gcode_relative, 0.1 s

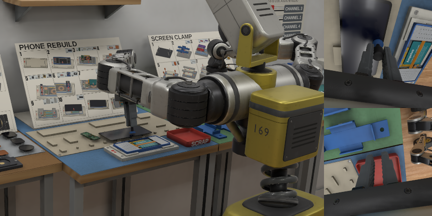R 376 -207 89, 0 0 -100, -100 5 0, 14. L 510 30 49, -24 1 -97, -97 8 24, 16. Base. Camera -825 1048 602, 73 -62 -28, -64 -77 6

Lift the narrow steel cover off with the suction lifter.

T2 G91 G1 X0.0 Y0.0 Z0.0 A0.0 B0.0 C0.0 S0.0
